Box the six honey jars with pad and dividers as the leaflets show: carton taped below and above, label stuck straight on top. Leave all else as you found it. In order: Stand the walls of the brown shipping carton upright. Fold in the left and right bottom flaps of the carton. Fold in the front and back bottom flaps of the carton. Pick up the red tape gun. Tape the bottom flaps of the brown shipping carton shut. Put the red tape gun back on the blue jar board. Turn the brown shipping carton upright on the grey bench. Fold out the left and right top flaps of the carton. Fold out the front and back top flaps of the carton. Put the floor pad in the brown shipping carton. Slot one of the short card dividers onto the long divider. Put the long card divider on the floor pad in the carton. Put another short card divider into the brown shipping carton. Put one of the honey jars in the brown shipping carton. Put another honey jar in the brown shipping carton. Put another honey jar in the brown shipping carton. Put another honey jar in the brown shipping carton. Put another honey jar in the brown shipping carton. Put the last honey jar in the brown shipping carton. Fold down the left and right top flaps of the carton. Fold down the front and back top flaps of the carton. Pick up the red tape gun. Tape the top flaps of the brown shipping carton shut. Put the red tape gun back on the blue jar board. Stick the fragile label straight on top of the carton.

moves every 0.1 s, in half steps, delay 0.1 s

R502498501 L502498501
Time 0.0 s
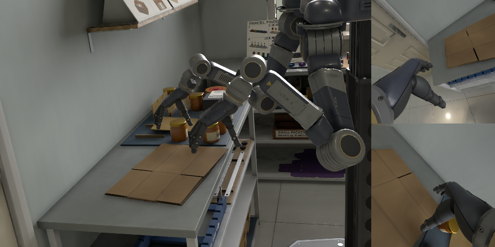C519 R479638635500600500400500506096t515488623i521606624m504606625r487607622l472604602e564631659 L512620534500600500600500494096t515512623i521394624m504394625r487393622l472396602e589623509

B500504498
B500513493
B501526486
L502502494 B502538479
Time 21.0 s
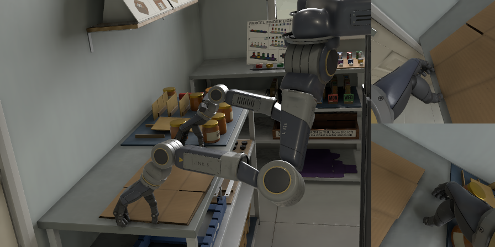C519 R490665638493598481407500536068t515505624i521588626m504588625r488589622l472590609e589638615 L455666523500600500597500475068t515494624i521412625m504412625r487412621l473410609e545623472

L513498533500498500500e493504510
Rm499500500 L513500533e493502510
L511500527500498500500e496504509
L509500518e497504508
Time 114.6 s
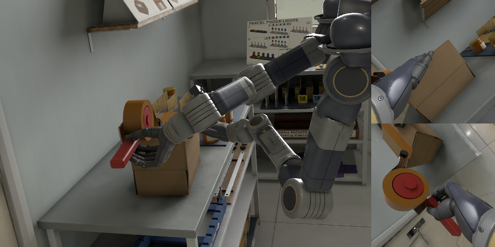C519 R460603506404500529513590542016t516534624i519567626m504562625r488557620l473559609e542583542 L502639581446576536563565456030t555396575i527357597m504347602r482355597l460378586e559635475

R501540498517500497500 Li500500498
R502540497517500497500 Li500500498
R502540497515500496500 Li500501498l502508508
R503540499515500496500 Li500503501
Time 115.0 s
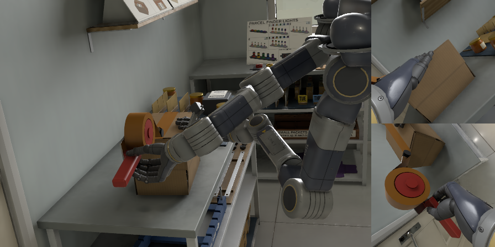C519 R459613505404499529515584552016t516533624i518567626m504562625r488557620l473558609e546585535 L502639581446577535563564456030t555396575i527356597m504347602r482355597l460378586e559635475

R503536502517498497500t498534484r500498499 Li500500497
R505522503 Li500499498
Li500499500
Li500501502
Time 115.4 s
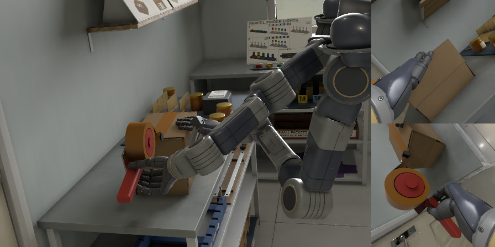C519 R460619505404498528516579559017t516533624i518567626m504562625r488556620l473558609e552585527 L502639580446577535563564456030t555396575i527356595m504347602r482355597l461377585e559635475

Li500502504
Li500501502l501509509
hold
Li500500501
hold
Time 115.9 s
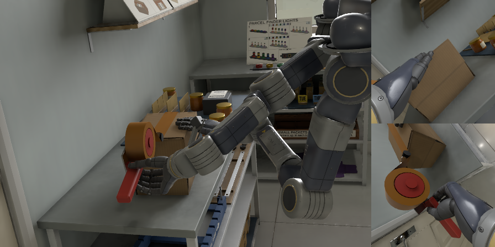C519 R460619505404499528516579559017t516533624i518567626m504562625r488556620l473558609e551585527 L502639580446577535563564456030t555396575i527357597m504347602r482355597l460377585e559635475

R502498504
R502504508499500502500t497534483m501491496 Li500502502l501510509
R503510514496498502500 Li500503503
R503512521493498503500 Li500502502
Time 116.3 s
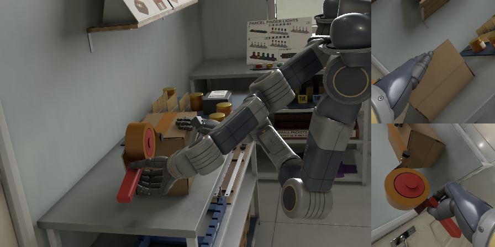C519 R459620505404498528516580558017t516533624i518567626m504562625r488556620l473558609e551585529 L502639580446577535563564456030t555396575i527356597m504347602r482355597l460377585e559635475

R504512522493498503500 Li500500499
R506506519496498502500
R506500516
R505498518 Li500501501l502510510
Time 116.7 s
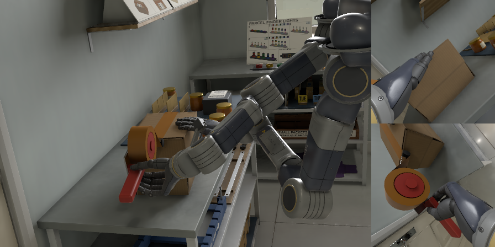C519 R460623509404498527513583554017t516533624i518567626m505562625r488556620l473558609e546591539 L502639581446577535563564456030t555396575i527356596m504347602r482355597l460377585e559635475

R504496519 Li500500501
R504498515 Ll502511510
R503498509 Li500501501l501511510
R499498494 Li500501500l500511510
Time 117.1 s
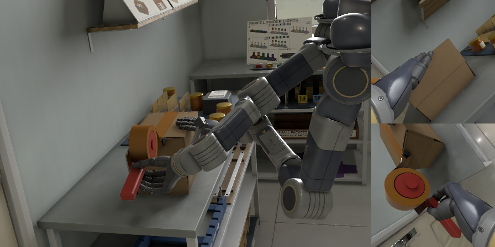C519 R461623511403498526513583554017t515533624i518567626m505562625r488556620l473558609e545593544 L502639581446577535563564455030t555396575i527356596m504347602r482355597l462377585e559635475

R496498481 Li500501501l499511511
R499498480 Ll499512511
R501496491 Ll500511511
hold
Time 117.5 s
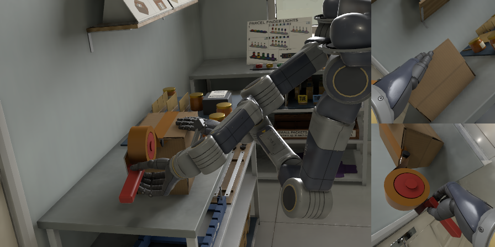C519 R460623508404498527513583554017t515533624i518567626m505562625r488556620l473558609e547591538 L502639581446577535562564455030t555396575i527356596m504347602r482355597l461377585e559635475

Ll499511510
hold
R502508504500498500500
R504518505498498499500
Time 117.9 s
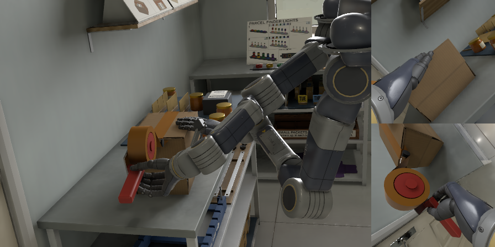C519 R460623508404498527513583554017t515533624i518567626m505562625r488557620l473558609e547591538 L502639581446577535562564455030t555396575i527357597m504347602r482355597l460377585e559635475

R504522505
R504518505498498499500 Ll499510510
R505510511t497534484i502469487r500497499
R503502517e490502525
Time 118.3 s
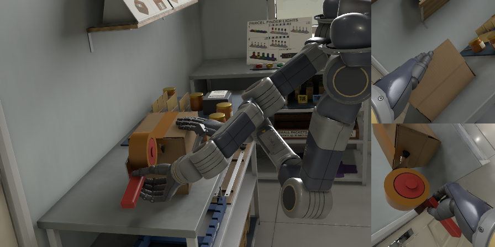C519 R460627509403499525513584552017t515533624i518567626m505562625r488557620l473558609e547593540 L502639581446577535562564455030t555396575i527357597m504347602r482355597l460377585e559635475

R503498517e489498524 Ll500510509
R503496517t498534484i500471488m500491497r500496498e490500522 Ll500509509
R504498512e494500513 Ll500510509
R503498507
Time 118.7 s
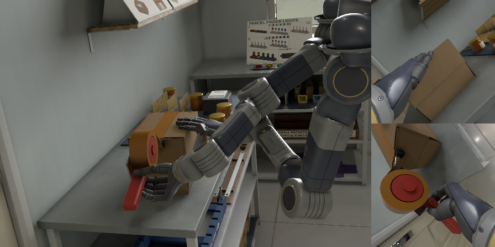C519 R461628512403499525513584552017t513533624i519566626m505563625r487557620l473558609e545594545 L502639581446577535562564455030t555396575i527357597m504347602r482355597l460377585e559635475

R498498492i504470487
R496498478
R500496478
hold
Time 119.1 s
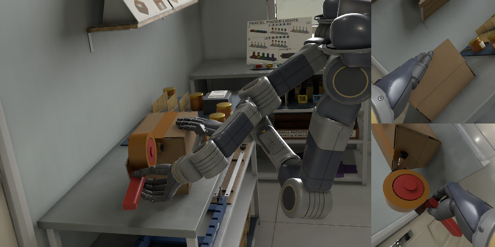C519 R460628510403499525513584552017t513532624i517566626m504562625r487556619l473558609e546592541 L502639581446577535562564455030t555396575i527356597m504347602r482355597l460377585e559635475

R502498501
hold
Rt501535483i502471487m500491496
R502496501
